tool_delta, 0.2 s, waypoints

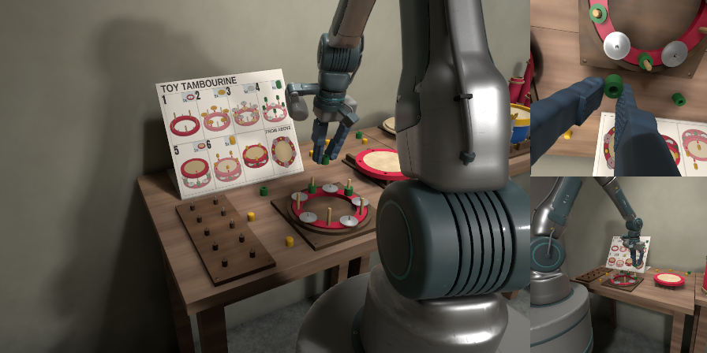R 126 395 829, -8 99 11, -95 -5 -29, 17. Camera 491, -1 48 88, 100 1 0

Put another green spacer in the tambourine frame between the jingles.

R559571501500500508495
